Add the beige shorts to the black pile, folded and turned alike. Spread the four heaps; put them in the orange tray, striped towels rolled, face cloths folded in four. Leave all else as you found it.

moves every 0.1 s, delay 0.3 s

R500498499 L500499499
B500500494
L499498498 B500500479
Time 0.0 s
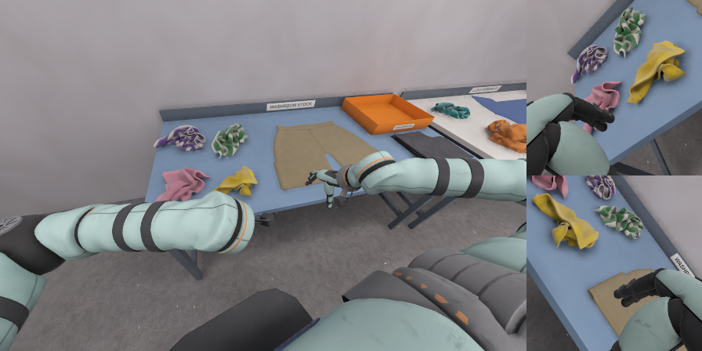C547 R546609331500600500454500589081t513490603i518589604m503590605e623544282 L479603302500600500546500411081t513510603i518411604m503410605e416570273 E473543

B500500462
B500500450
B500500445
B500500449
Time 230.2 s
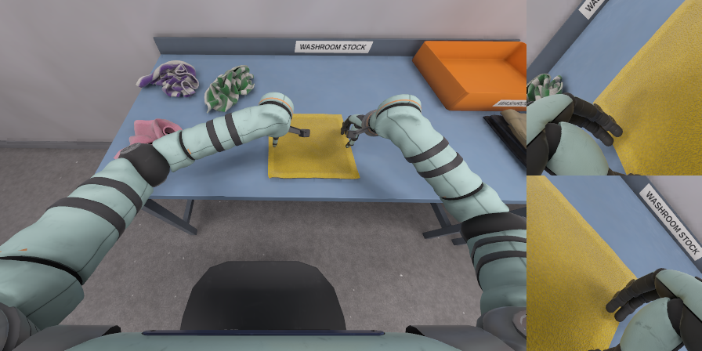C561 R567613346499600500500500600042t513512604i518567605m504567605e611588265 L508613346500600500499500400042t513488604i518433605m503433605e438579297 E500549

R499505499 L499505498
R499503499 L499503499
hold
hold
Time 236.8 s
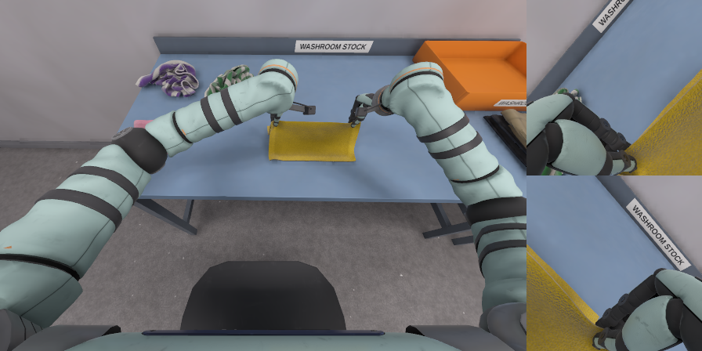C561 R567598350499600503500497600000t512530605i518541605m504543605e610582271 L508597350500600503498503400000t513470606i518458606m504458605e439570300 E500549

R499488514506498500500 L499487514506501500500
R499487514505498500500 L499487514506501499500
R500487514505499500500 L499488513505501499500
R499487514505499500500 L499488513505501500500
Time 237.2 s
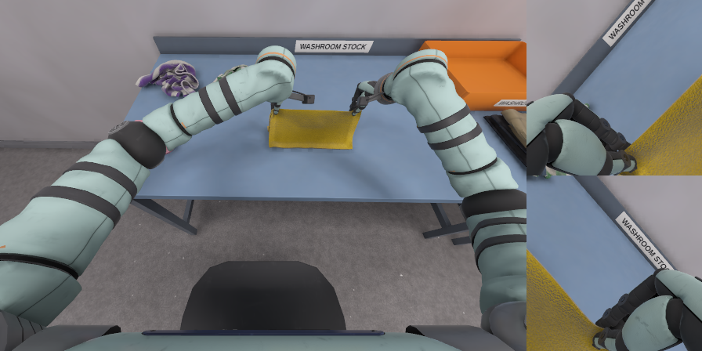C561 R567593357499599511498489599000t512530605i518541605m504543605e608581274 L508592358501600510496510401000t514469606i518458606m504458605e440567301 E500549

R499487514505499500500 L499487514505501500500
R499487514506499500500 L499487514505501499500
R499487513506499500500 L499487514506502499500
R499488512505499500500 L498488513505502500500
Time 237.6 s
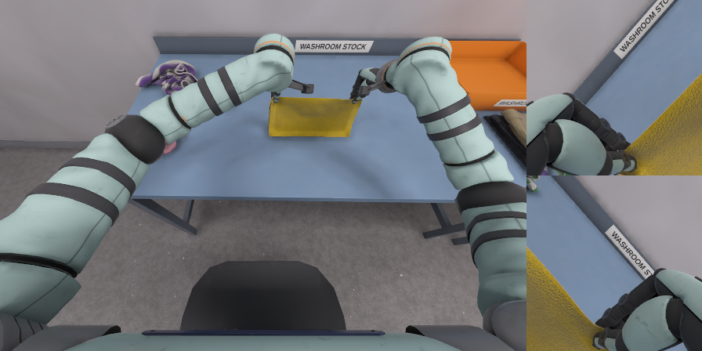C561 R567588363498599517496483598000t512530605i518541605m504543605e606580277 L508588364501599516495516401000t514469606i518458606m504458605e440564302 E500549

R499492507 L498492507503501500500
hold
hold
hold
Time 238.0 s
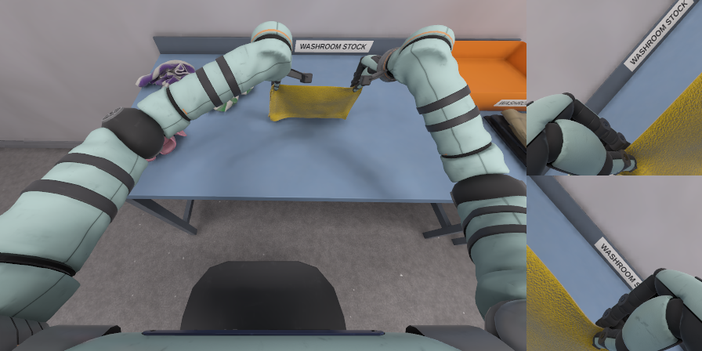C561 R567583370498597524494476597000t512530605i518541605m504543605e604578280 L508583371502597524493524403000t514469606i518458606m504458605e441561302 E500549

R499502496 L499503496
R499506494 L499506493
R499507493 L499507492
R499507493 L499508493
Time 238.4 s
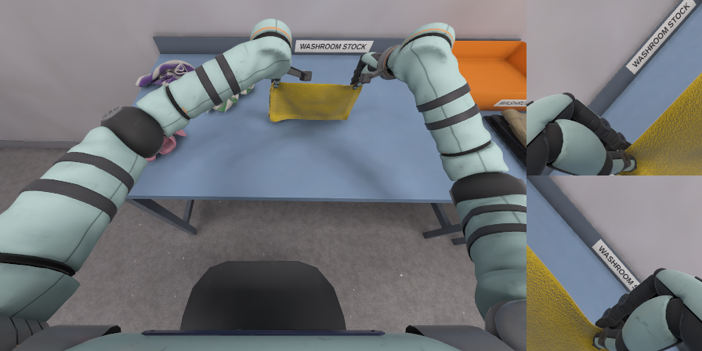C561 R567582372498597526494474596000t512530605i518541605m504543605e603578280 L508582372502597525492525404000t514469606i519458606m504458605e441561302 E500549

R499507493 L499508493
R499507492501500500500 L499507492
R499508490503500500500 L499508490503500500500
R499507487505500500500 L499508487505500499500e493509497
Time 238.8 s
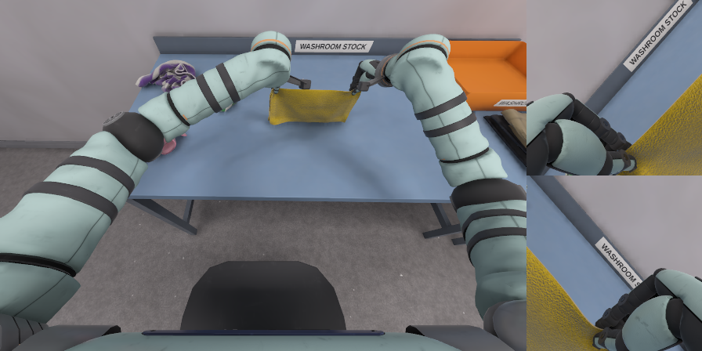C561 R567586369498597526494474596000t512530605i518541605m504543605e605580278 L508586370503597525492525404000t514469606i519457606m504458605e440564302 E500549

R499508486505500500500 L499508485505500499500e492509497
R499508486505499500500 L499508485505500500500
R499508486505499500500 L498509486506500500500
R499508487506500500500 L499508487506500499500
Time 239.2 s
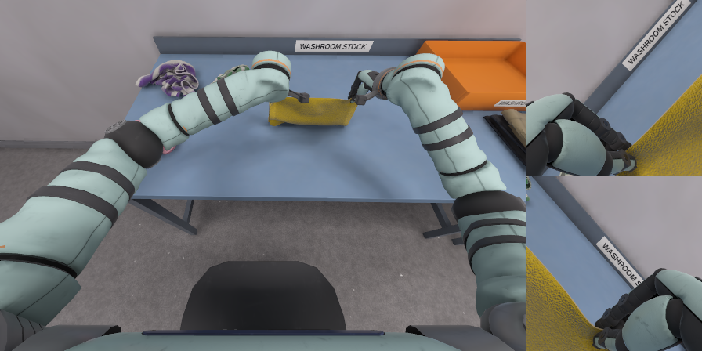C561 R567590365498595530494470595000t512530605i518541605m504543605e607584273 L508590366503596529493529405000t514469606i519457606m504458605e437568300 E500549

R499508488505500501500 L499508488505500499500
R499508489504500501500 L499508489504500500500
R499507489504500500500 L499507489504500500500
R499507489504500500500 L499507489504500500500
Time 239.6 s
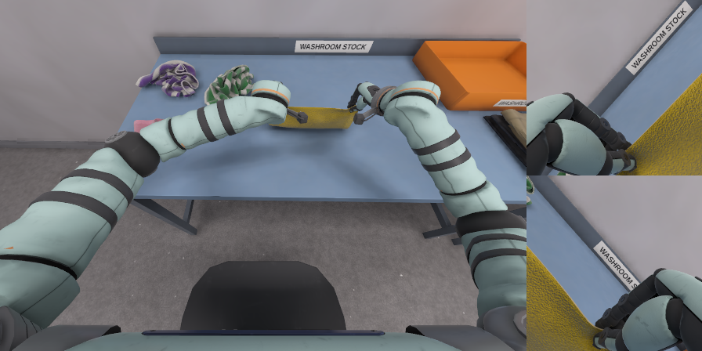C561 R567595360497593538494462592000t512530605i518541605m504543605e609590265 L508594360504593537493538408000t514469605i519457606m504458605e434573299 E500549

R499507490504500500500 L499507489504499500500
R499507490505500500500 L499507489504500500500
R499507489505500500500 L499507490504500499500
R499507489504500500500 L499508490504500499500e497506497
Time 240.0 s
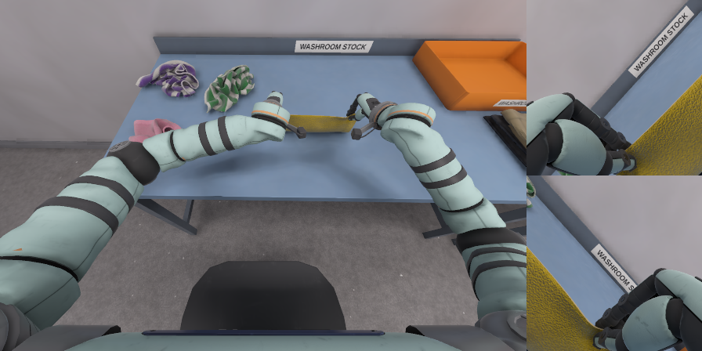C561 R567599356497590544494456590000t512530605i518541605m504543605e610594258 L508598356504590543493543410000t514469605i519457606m503458605e433578297 E500549

R499507490504500500500 L499507489505500500500e497505497
R499507490504500500500 L499507489505500500500
R499507489504500501500m500486492 L500507489504500499500
R499507489504500501500 L499507489504500499500
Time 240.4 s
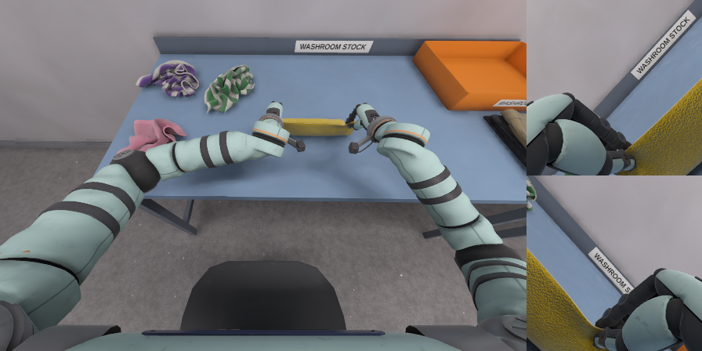C561 R567602352496587550494450587000t512530605i518541605m504544605e610599251 L508602352504587549494549413000t514469605i519457606m503458605e432582295 E500549

R499507490505500500500 L499507490504500500500
R499507490505500500500 L499507490504500500500
R499507489504500500500 L499507489504500500500
R499507489504500500500 L499507490505500499500
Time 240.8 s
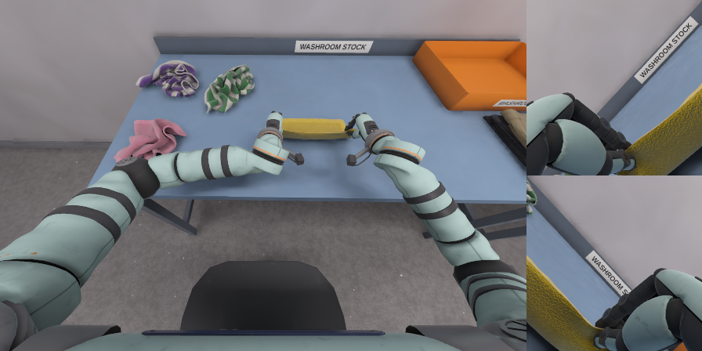C561 R567606348496583555495445583000t512530605i518541605m504544605e609603244 L508605348505584554494555416000t514468605i519457606m503458605e430586292 E500549

R499504491506500500500 L499504491507500499500
R499500493508500500500 L499501492508500500500
R499499494509500501500 L499499493508500500500e500502499
R500500494508500501500 L499499494508500499500e500502499
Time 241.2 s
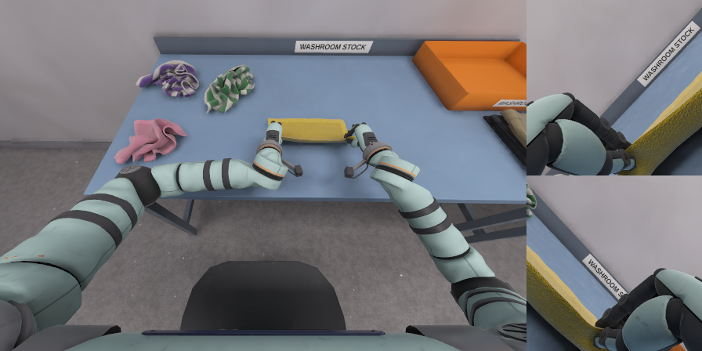C561 R567610344495579561495439579000t512530605i518541605m504543605e607607237 L508609344505580560494560420000t514468605i519457606m503458605e430590290 E500549

R500502493 L499501493505500499500e500503498
R499503492i496474484 L499503493
R499503492501501500500 L499504492
R499503493 L499504492
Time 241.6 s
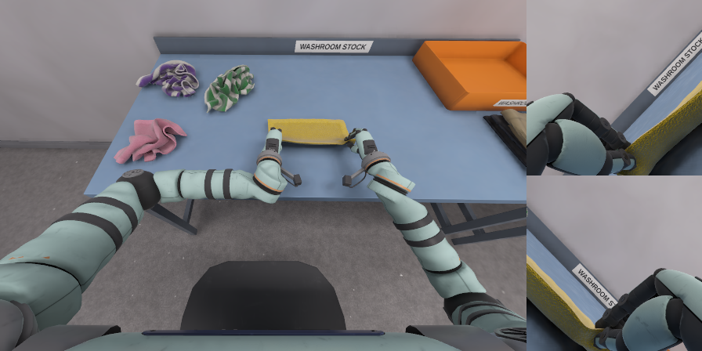C561 R567610341495572570496430571000t512531605i518541605m504544606e604611230 L508609341506572569495569428000t514468605i519457606m503458605e430592288 E500549

R499503493 L499503493
R499503493 L499503493
L499502495
R499499498
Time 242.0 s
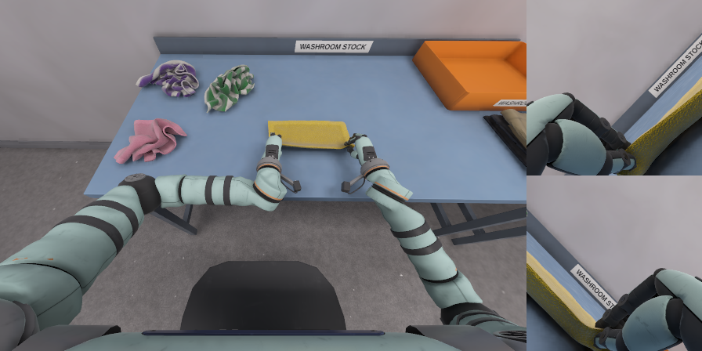C561 R567612338495571571496429570000t512530605i518541605m504544606e602612225 L508612338506571570495570429000t514468605i519457606m503458606e429594287 E500549

hold
hold
Rt507539477 Lt505460475i495528483
Rt505530485i498483490m500492494 Lt503470484i497520490m501507495
Rt502509496i499503499m500504498 Lt500491495i499502497m500495498
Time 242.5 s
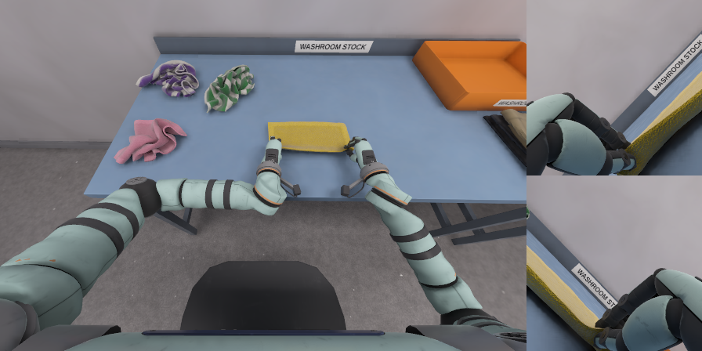C561 R567614337495571571496429570000t512530605i518541605m504544606e601613223 L508613337506571570495570429000t514468605i519457606m503458606e429595286 E500549

Rt501494500i500511500m500512500 Lt499508499i499487500m500487500
Rt502490500i500516500m500512500 Lt499511499i499484500m499486500
Rt502488500i500515499m500510500 Lt499513500i499487499m499487501
Rt501493500i500508500m500504500 Lt499507500i500494499m500494500
Rt500498500i500502500 Lt500502500i500500499m500499500
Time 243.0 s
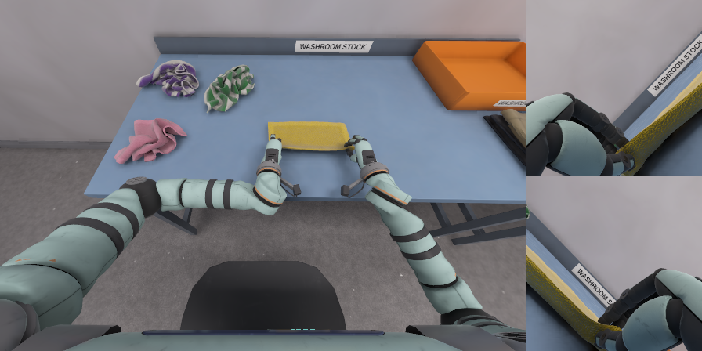C561 R567614337495571571496429570007t512530604i518547605m504551605e601613223 L508613337506571570495570429007t513470604i518451606m504450605e429595286 E500549

Ri500498500m500499500 Li500502500
Ri500498500 Lm500502500
hold
hold
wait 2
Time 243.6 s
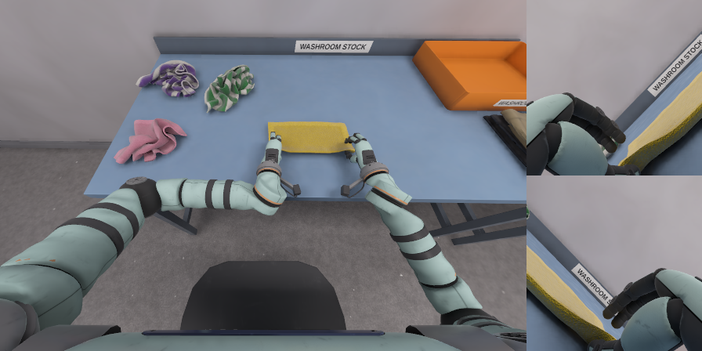C561 R567614337495571571496429570023t513521604i518557605m504557605e601613223 L508613337506571570495570429023t513479604i518443605m503443605e429595286 E500549

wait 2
R500496496 L499496497
R500495493 L499495494
R500494493 L498494492
R500494493 L498494492
R500494493 L498494493
R500494493 L498494493
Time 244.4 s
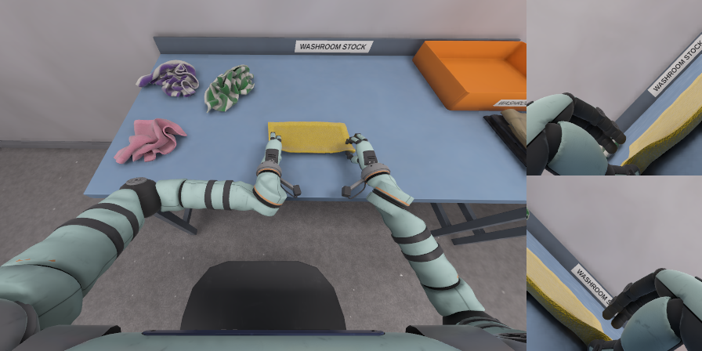C561 R567613335495571571496429570023t513521604i518556605m504557605e601612222 L508612335506571570495570429023t513479604i518443605m503444605e429596285 E500549

R500494493 L499495493
R500494493500499499500 L498494493
R500491498497495498500 L494492496498501501500e493495503
R500489504493490497500 L490490498495503501500e487490506
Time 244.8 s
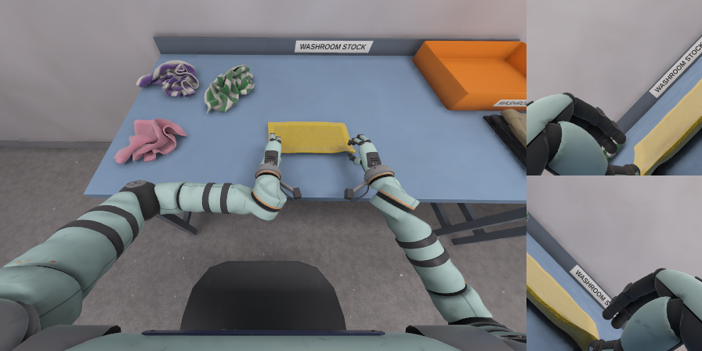C561 R567611333495571571496429570023t513521604i518556605m504557605e603612220 L508610333506571570495570429023t513479604i518443605m503444605e429597284 E500549

R499489506492488497500 L488489500494503501500e484489505
R499489506492489497500 L488489500493503501500
R500488506492489497500 L488488499493504501500
R500487506491488497500 L487488499494504501500
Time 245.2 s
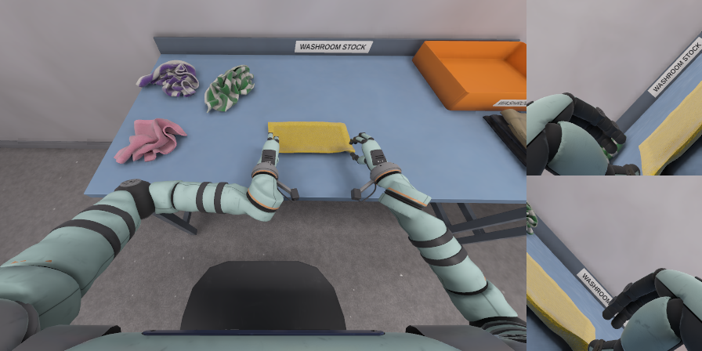C561 R567608332492574567489433573023t513521604i518556605m504557605e611604224 L506607331507574567492567427023t513479604i518443605m503444605e426595285 E500549

R499487506491488496500 L487488500494503501500
R499488506492488496500 L488489500494503501500
R499488506492488497500 L488489500494503501500
R499488506491489497500 L488489499494503501500
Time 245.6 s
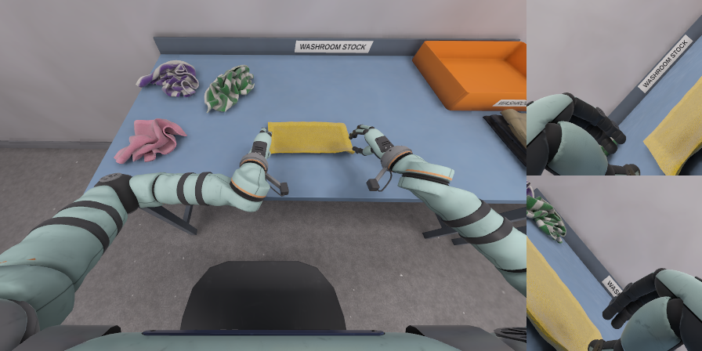C561 R567604335485583554472444578023t513521604i518556605m504557605e625585234 L500603331509580559487560421023t513479604i518443605m503444605e419591286 E500549

R500488506491489497500 L488489499494504501500e485483504
R501488505492489497500 L488489500494504501500
R501488506492489497500 L488488500494503501500
R500488506492489497500 L488489499494503501500
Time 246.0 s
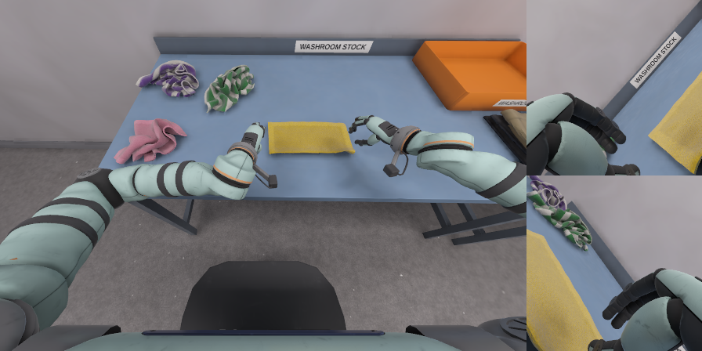C561 R567600337481590540456456578023t513521604i518556605m504557605e631561245 L495599331510586550482551416023t513479604i518443605m503444605e413586287 E500549

R498491502495493498500 L493493499496502500500
R497496499e498499505
Re499499503
hold
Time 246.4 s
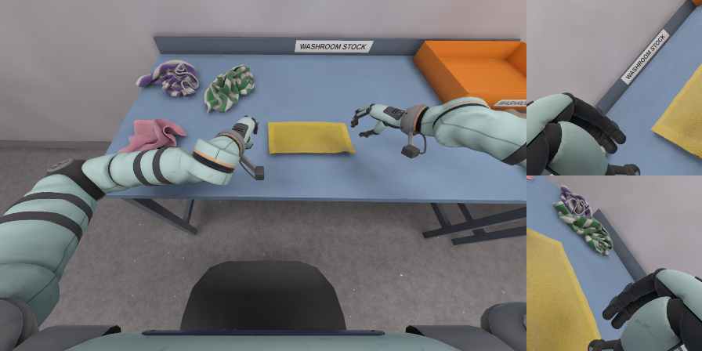C561 R568596340480595526441468574023t513521604i518556605m504557605e630546252 L491595330512590541477543413023t513479604i518443605m503444605e406579288 E500549

L499499499
hold
hold
L499499499
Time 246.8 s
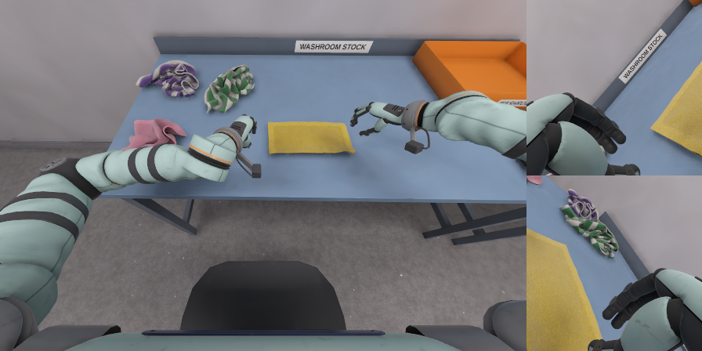C561 R567595340480595524440469573023t513521604i518556605m504557605e629545253 L490594330512591540476542412023t513479604i518443605m503444605e406579288 E500549

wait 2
R493500501499495499500t500497500i500504500m500503500
R488502503498490497500t500491500i500509500m500509500
R486502504498489496500t500486500i500515500m500514500
R485502504498489496500t500483500i500517500m500517500
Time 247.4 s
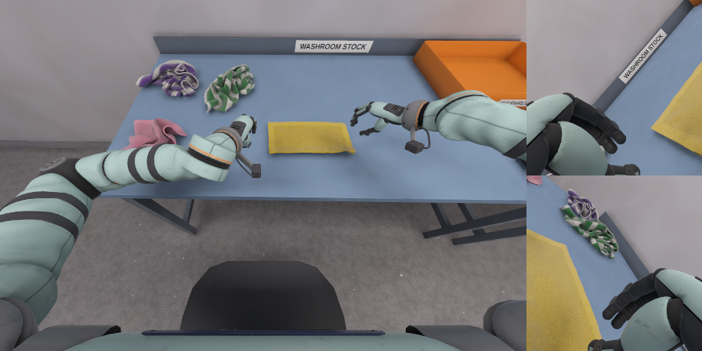C561 R567595340480595524440469573023t513521604i518556605m504557605e630545253 L490594330512591540476542412023t513479604i518443605m503444605e406579288 E500549

R485502504498489496500t500483500i500516500m500516500 L498498499
R486502503498489496500i500511500m500511500
R486502503498489496500
R485502504498489496500
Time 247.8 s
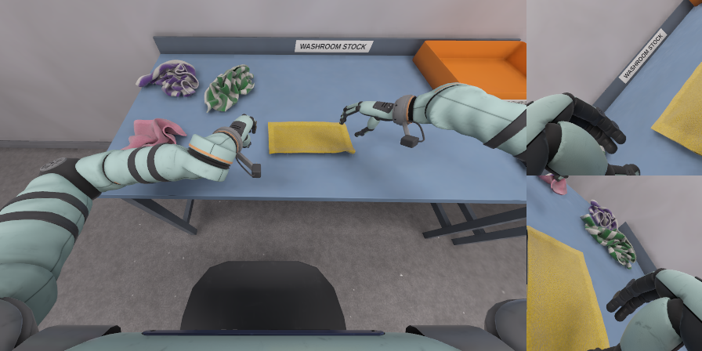C561 R562597342482597518427475564048t513510605i518570605m503570605e627550260 L490594330512591540476542412023t513479604i518443605m503444605e406579288 E500549

R485502504498489496500
R486502504499489497500
R486502504499489497500
R486502503498489496500
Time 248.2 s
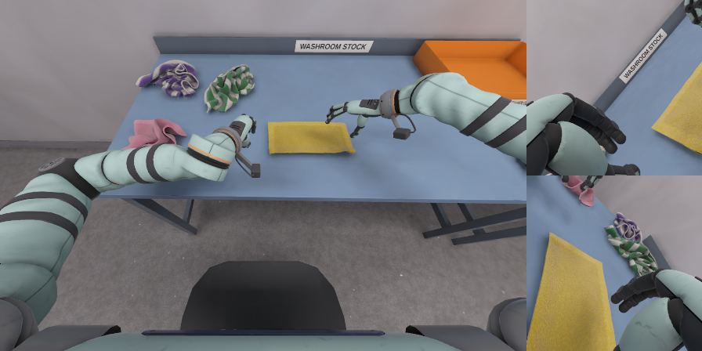C561 R556599344485598511416481550070t513498605i518581605m503580605e622555268 L490594330512591540476542412023t513479604i518443605m503444605e405579288 E500549

R486502503498489496500
R486502504498489496500
R485502504498489496500
R486502503498490496500
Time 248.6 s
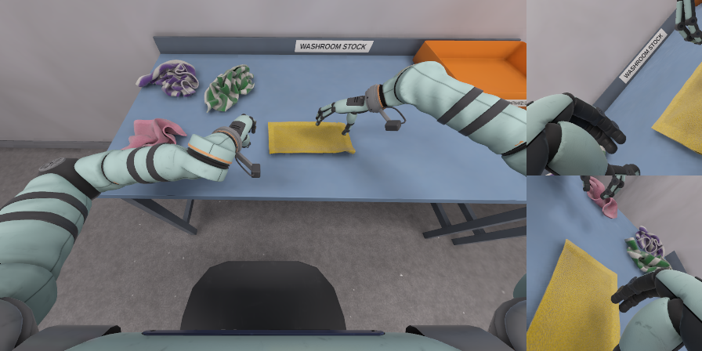C561 R550600346489599506407487535071t513498605i518581605m503580605e616558275 L490594330512591540476542412023t513479604i518443605m503444605e405579287 E500549

R489505502499492497500
R492507501500494498500
R494508501500496498500
R494509501500496498500
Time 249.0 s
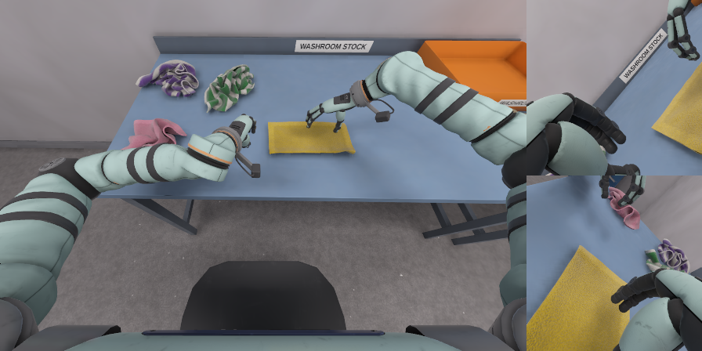C561 R544602348494600501402494519071t513498605i518581605m503580605e609559283 L490594330512591540476542412023t513479604i518443605m503444605e405579287 E500549

R494509502501496499500
R494508502501496499500 L500499499
R494508501500496498500
R494508501500495498500
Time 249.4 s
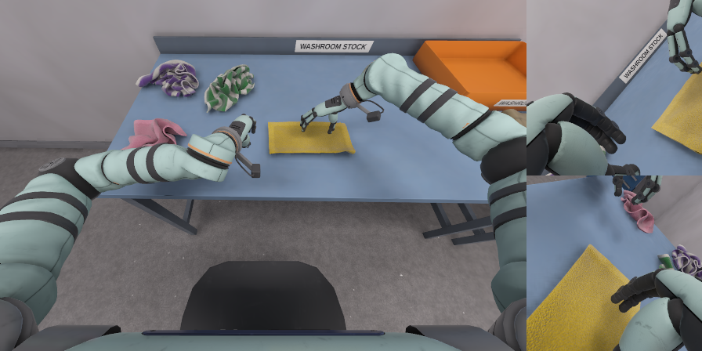C561 R541607349497600500401497511071t513498605i518581605m503580605e604562287 L490594330512591540476542412023t513479604i518443605m503444605e405579287 E500549

R494509501500495499500
R495509501500496499500
R496507500
R498506499
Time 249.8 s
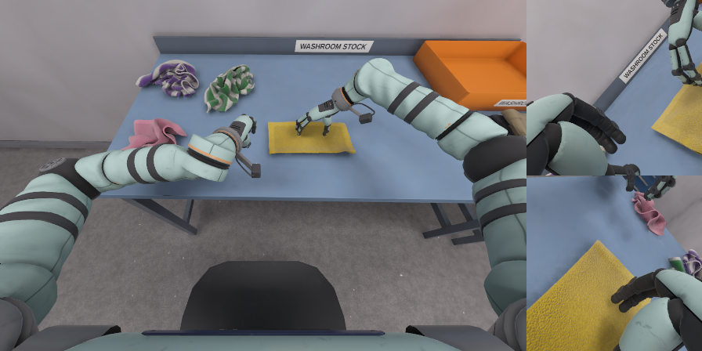C561 R539611350499600500400499504071t513498605i518581605m503580605e600564289 L490594330512591540476542412023t513479604i518443605m503444605e406579287 E500549

R500506498
R500506499
R500504499
Rm500501500
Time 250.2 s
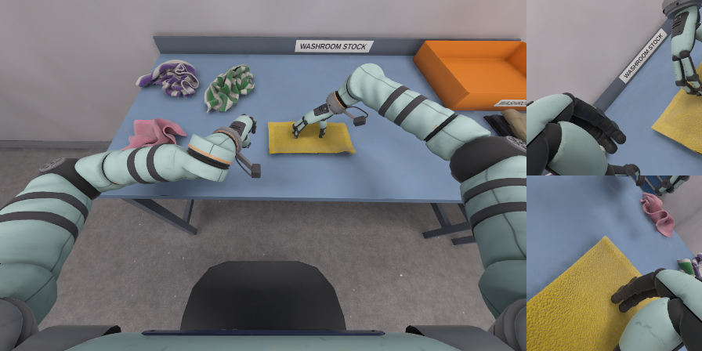C561 R537615350499600500400499501071t513498605i518581605m503580605e597566290 L490594330512591540476542412023t513479604i518443605m503444605e406579287 E500549

hold
hold
Rt500503500i500496500m500497500
Rt500505500i500494500m500494500
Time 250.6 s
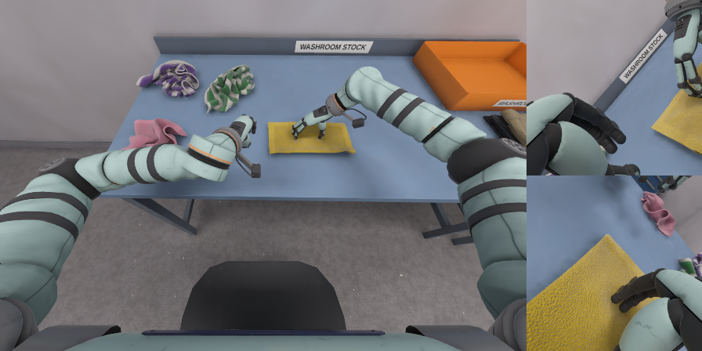C561 R537616351499600500400499501071t512497604i518581605m503580605e597567291 L490594331512591540476542412023t513479604i518443605m503444605e406579288 E500549

hold
Rt500507501i500493501m500494501
Rt500507501i500493501m500494501
Rt500507500i500494500
Rm500495500
Ri500496500m500495500
Rt501506500i500494500m500495500
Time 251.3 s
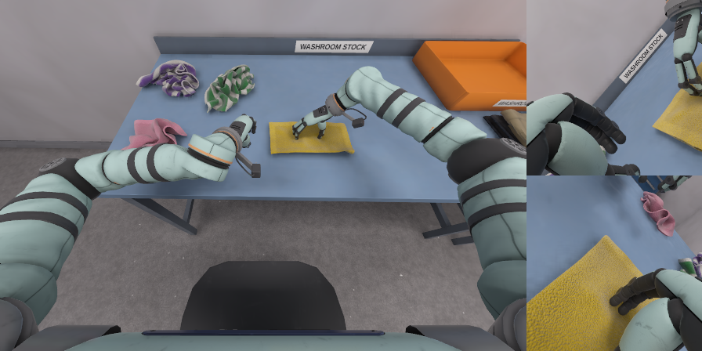C561 R537616351499600500400499501063t512500604i518576605m503575605e597567291 L490594331512591540476542412023t513479604i518443605m503444605e406579288 E500549

Rt501507500m500495500
Rm500495500
Rt500507500i500495500m500495500
Rt500507500i500495500
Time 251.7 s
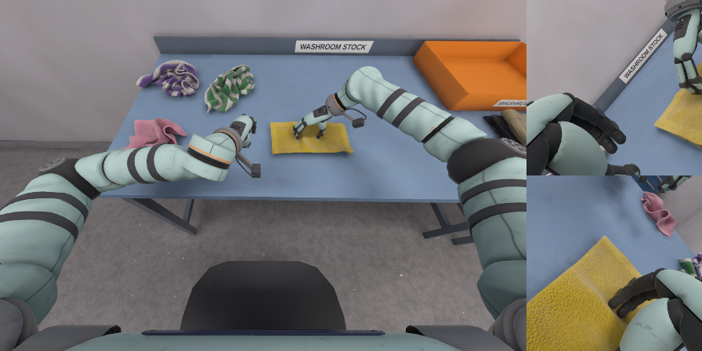C561 R537616351499600500400499501056t512503604i518572605m503571605e597567291 L490594331512591540476542412023t513479604i518443605m503444605e406579288 E500549

Ri500495500m500496500
Rt500506500i500495500m500496500
Ri500495500m500496500
Rt501505500i500495500m500496500
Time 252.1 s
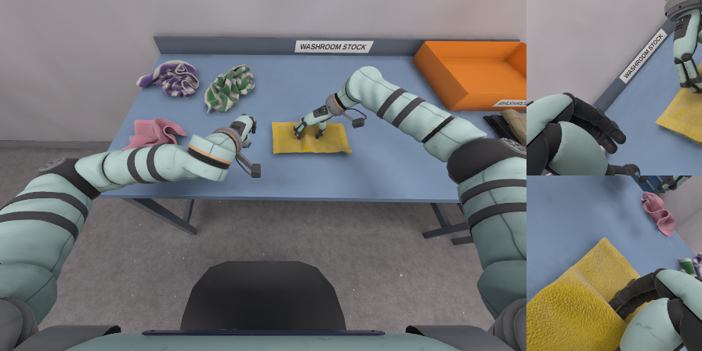C561 R537616351499600500400499501048t512507604i517568605m503567605e597567291 L490594331512591540476542412023t513479604i518443605m503444605e406579288 E500549

Rt501505501i500495500m500496501
Rt501505501i500495500m500496501
Ri500495500m500496500
Rt500505500i500495500m500495500
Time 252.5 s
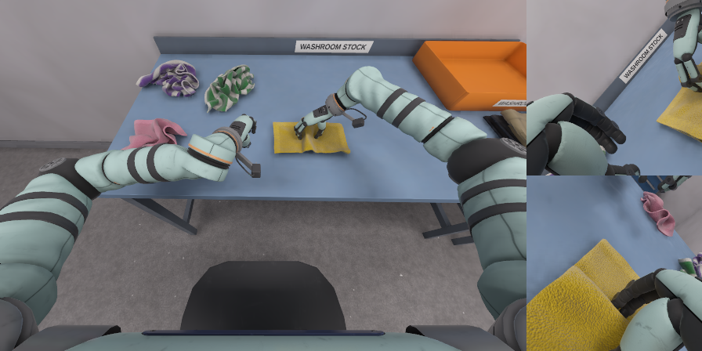C561 R537616351499600500400499501041t512511604i517564605m503564605e597567291 L490594331512591540476542412023t513479604i518443605m503444605e406579288 E500549

Rt500506500i500495500m500495500
Ri500495500
Rt501506500i500495500m500496500
Rt501507499i500495500m500495500
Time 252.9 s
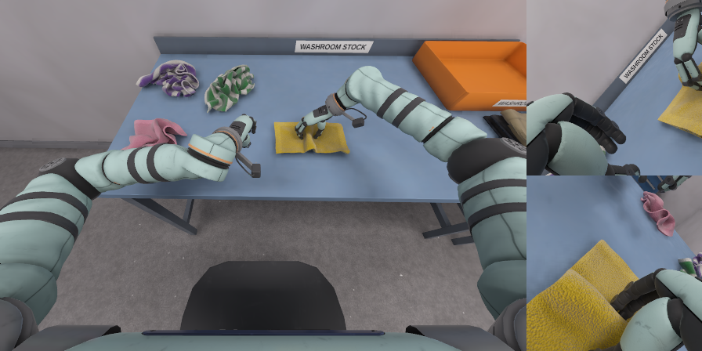C561 R537616351499600500400499501035t512512605i517560605m503559605e597567291 L490594331512591540476542412023t513479604i518443605m503444605e406579288 E500549

Ri500495500
Rt501507500i500494500m500496501
Rt500506500i500494500m500495500
Rt500506500i500494500m500495500
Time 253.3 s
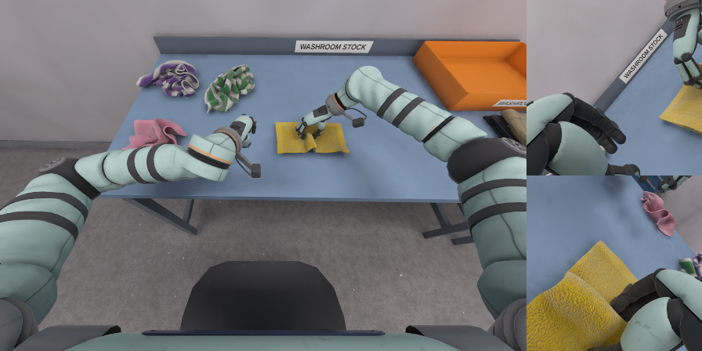C561 R537616351499600500400499501027t512515605i517555605m503555605e597567291 L490594331512591540476542412023t513479604i518443605m503444605e406579288 E500549

Rt500507500i500493500m500494500
Rt500508500i500493500m500495500
Rt500503499i500492499m500494500
Ri500491498m500494500
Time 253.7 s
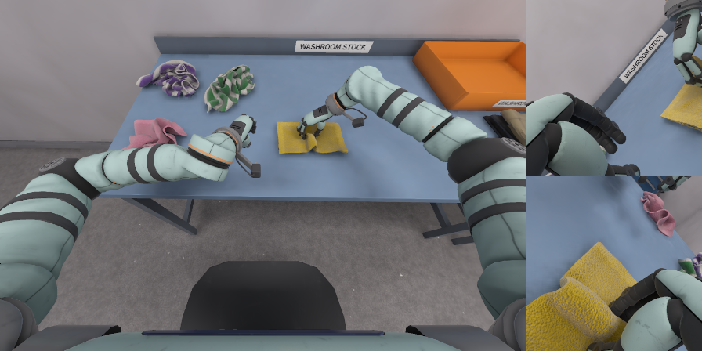C561 R537616351499600500400499501019t513519605i517550606m503550605e597567291 L490594331512591540476542412023t513479604i518443605m503444605e406579288 E500549

Rm500494500
Ri500497499m500494499
Rt500512498i499493497m500497498
Rt502527492i498484493m501493496
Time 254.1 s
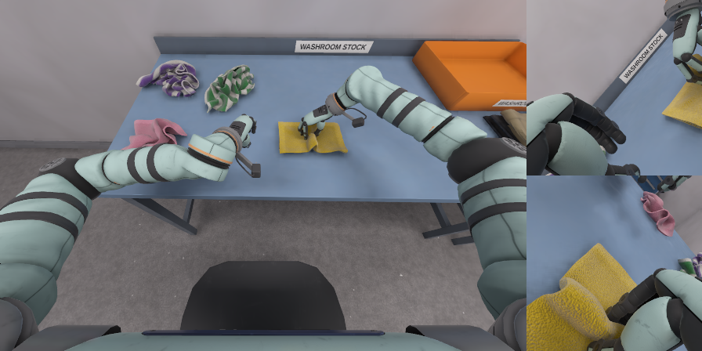C561 R537616351499600500400499501013t513520605i518544606m503545606e597567291 L490594331512591540476542412023t513479604i518443605m503444605e406579288 E500549

Rt504539483i497476486m501489493
Rt505541479i497474484m501488492
Rt505541479i496474484m501487492
hold
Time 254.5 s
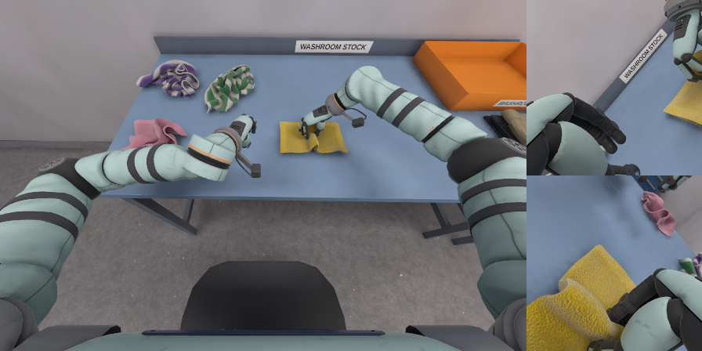C561 R537616351499600500400499501008t513521605i518541605m503542605e597567291 L490594331512591540476542412023t513479604i518443605m503444605e406579288 E500549

Rm500487492
Rt505541479i496474483m501486493
hold
Rm501485492
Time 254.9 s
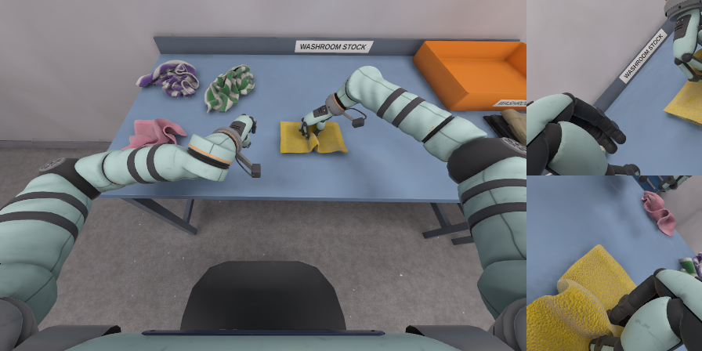C561 R537616351500600500400500501006t513523604i518540605m503542605e597567291 L490594331512591540476542412023t513479604i518443605m503444605e406579288 E500549

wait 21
R501498498
R501493498
R500489499500500500500t505541478
R500486499
R500486498
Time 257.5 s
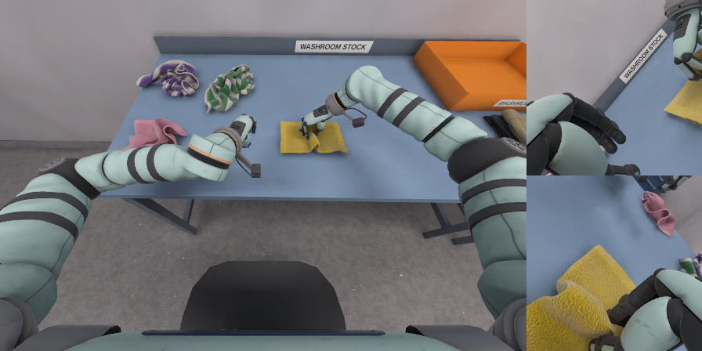C561 R537616351500600500400500501005t513523604i518540605m504541605e597567290 L490594330512591540476542412023t513479604i518443605m503444605e406579288 E500549

R499486498
R499486499e499491503
R500487499m501485491
R500487499
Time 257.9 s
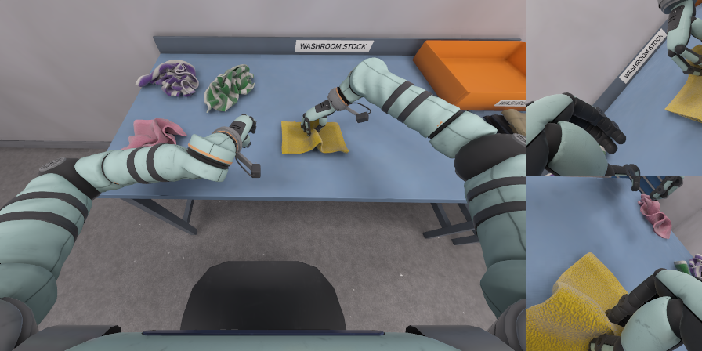C561 R537611350500600500400500501005t513524604i518540605m504541606e598564290 L490594330512591540476542412023t513479604i518443605m503444605e406579287 E500549

R500486499
R500486499
R500487499
R499487499
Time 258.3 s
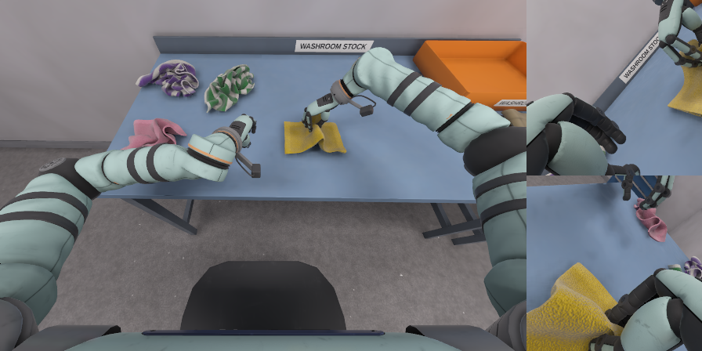C561 R537606350500600500400500501005t513523604i518540605m503541606e599560290 L490594330512591540476542412023t513479604i518443605m503444605e406579287 E500549

R499487499
hold
R500496499
R500498499
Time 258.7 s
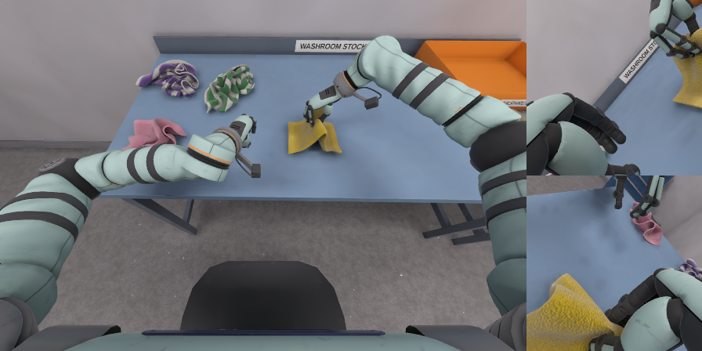C561 R537600350500600500400500501005t513523604i518540605m503541606e599558291 L490594330512591540476542412023t513479604i518443605m503444605e406579287 E500549

hold
hold
hold
R500493498
